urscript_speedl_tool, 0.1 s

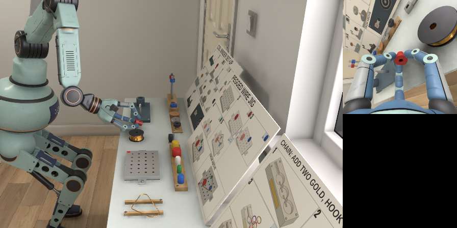R -125 565 1224, 87 45 20, -44 89 -10, 24, tips 0 -17 144, 20 8 145, -19 8 145. Base. Camera 1357, 1 40 92, 100 -2 0

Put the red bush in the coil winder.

speedl(in_tool([0.008, -0.053, -0.024, 0.00, -0.07, -0.03]), a=5)
rq_move(239)
set_thumb([0.000, 0.000, 0.000])
set_index([0.000, 0.000, 0.000])
set_middle([0.000, 0.000, 0.000])
set_base([0.000, 0.000, 0.00])
